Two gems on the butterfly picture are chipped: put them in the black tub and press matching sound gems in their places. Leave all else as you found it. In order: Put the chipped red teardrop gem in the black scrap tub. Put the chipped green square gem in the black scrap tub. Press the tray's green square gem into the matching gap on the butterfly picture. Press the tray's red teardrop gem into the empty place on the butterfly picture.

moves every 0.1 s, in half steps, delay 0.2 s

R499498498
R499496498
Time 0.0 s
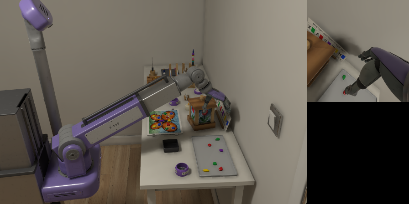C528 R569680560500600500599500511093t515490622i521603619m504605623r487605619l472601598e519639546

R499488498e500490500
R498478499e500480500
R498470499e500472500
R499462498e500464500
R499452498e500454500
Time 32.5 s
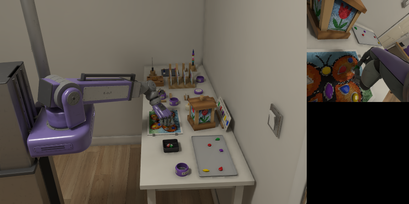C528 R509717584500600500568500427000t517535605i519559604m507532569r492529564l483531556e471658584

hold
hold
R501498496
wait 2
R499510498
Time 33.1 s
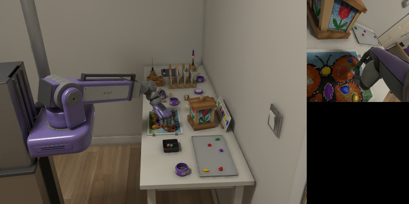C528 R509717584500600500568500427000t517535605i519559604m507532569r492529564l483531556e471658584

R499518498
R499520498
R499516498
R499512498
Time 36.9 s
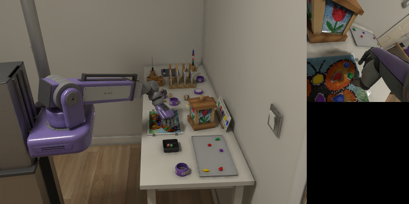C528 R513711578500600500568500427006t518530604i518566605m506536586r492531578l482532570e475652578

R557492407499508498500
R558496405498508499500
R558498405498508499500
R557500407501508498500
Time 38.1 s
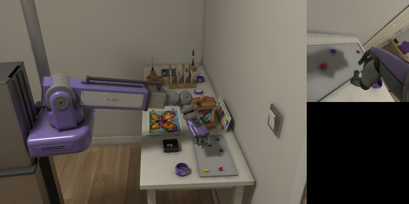C528 R549707520499600500554501416006t518530604i518566605m506536586r492531578l482532570e509651534

R550512418
R543524431
R528532456498502499500
R512532478
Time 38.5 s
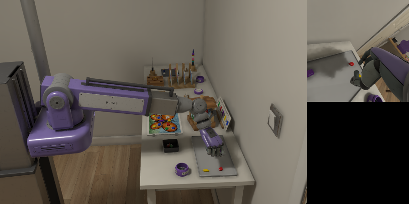C528 R560709502500600500550500414006t518530604i518566605m506536586r492531578l482532570e520653521

R503520495
R499506498501500498500
R498498499
hold
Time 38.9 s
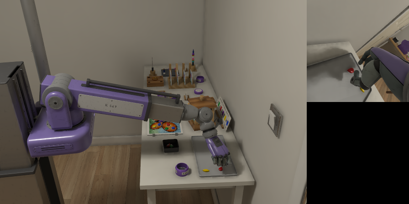C528 R563714498499600500550500413006t518530604i518566605m506536586r492531578l482532570e522657519

hold
hold
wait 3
R499514502500496500500
R501528502500494500500
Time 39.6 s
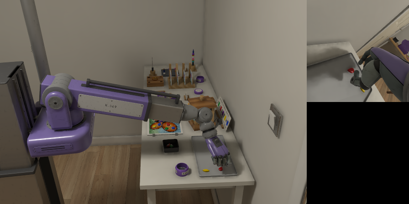C528 R563714498500600500550500413006t518530604i518566605m506536586r492531578l482532570e522657519

R502532501500494500500
R500528500
R498518499
R498510499
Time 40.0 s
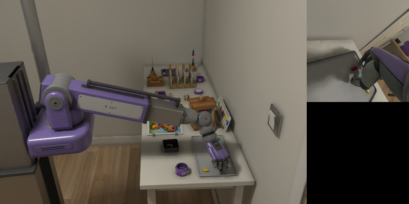C528 R564720498500600500553500415006t518530604i518566605m506536586r492531578l482532570e522663519

R498506499
hold
hold
R499498498
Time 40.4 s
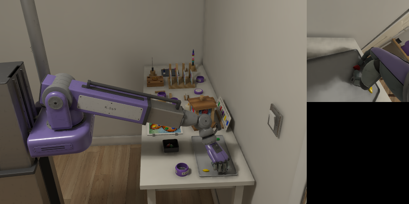C528 R563722499500600500553500415006t518530604i518566605m506536586r492531578l482532570e522664519

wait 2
Rt500503500i501497500
Rt500505499i501495499
hold
Ri500495499
Rt499500500i500495499
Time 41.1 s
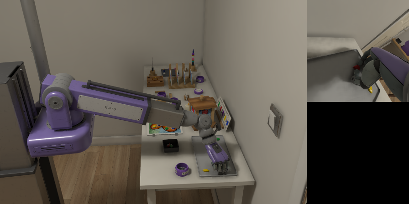C528 R563722498500600500553500415001t518533604i519563605m506536586r492531578l482532570e522664519

Rt500499499i500498499r500500499
Rt500501498i500498498m500499497r500499496l501499497
Rt501502498i501498498m500498496
Rt500506498i501495498m500498496r500499496l502499496
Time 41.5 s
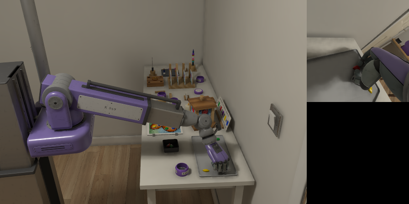C528 R563722498500600500553500415000t518533603i519559603m506536586r492531577l482532570e522664519

Rm500498496r500499496l502500496
Ri501494498m500498496r500499496l502500496
Rm500499496r500499496l501499496
Ri501494497m500499496r500499496l501499496
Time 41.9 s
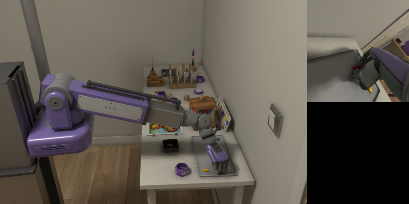C528 R563722498500600500553500415000t518534604i519560604m506533581r492530573l483531564e522664519

R500498500m500499496r500499496l500499496
R500494500m500499496r500499496
R499488498m500499496r500499496l500500498
R499482498m500500496r500500496l501501498
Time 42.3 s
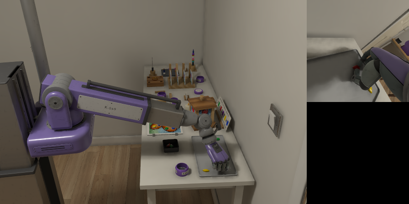C528 R564722499500600500553500415000t518534604i519560604m506532576r492529568l483530559e522664519

R498472501500498500500
R496458509500496500500
R487444526500486500500m500501498r499500497
R476440552500472500500
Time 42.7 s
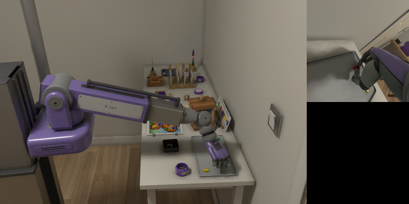C528 R563717499500600500553500415000t518534604i519560604m507532572r492529565l484531557e522661519

R468448574500452500500
R463464587502432501500
R460478591502422501500
R459488593502418501500
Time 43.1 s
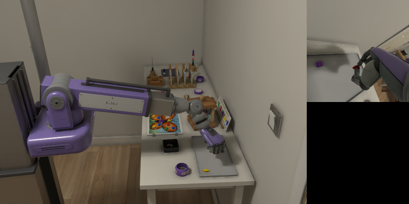C528 R557706514500600499579500438000t518534604i519560604m507533570r492528564l483531557e509650525

R459496593502416499500
R458502590502416499500
R458504590502418501500
R456506590502416501500
